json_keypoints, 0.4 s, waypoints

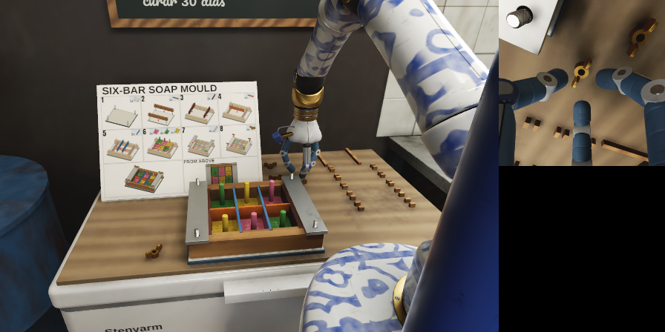R 585 62 914, 1 0 -100, 100 -4 0, 30, tips 0 -23 146, 20 12 146, -20 12 146. Base. Camera -184 301 1336, 88 -11 -46, -12 -99 1
{"arm": {"points": [584.6, 61.6, 1034.5, 560.1, 62.7, 914.4, 610.2, 60.7, 914.6], "thumb": [0.0, -23.2, 146.3], "index": [19.8, 11.6, 146.1], "middle": [-19.9, 11.7, 146.2]}, "base": [0.0, 0.0, 0.000]}

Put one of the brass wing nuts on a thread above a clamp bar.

{"arm": {"points": [587.2, 58.7, 998.3, 562.5, 60.1, 878.2, 613.2, 57.6, 878.4], "thumb": [0.0, -23.9, 146.0], "index": [20.1, 11.9, 146.2], "middle": [-20.2, 12.0, 146.3]}, "base": [-0.1, 0.1, 0.000]}
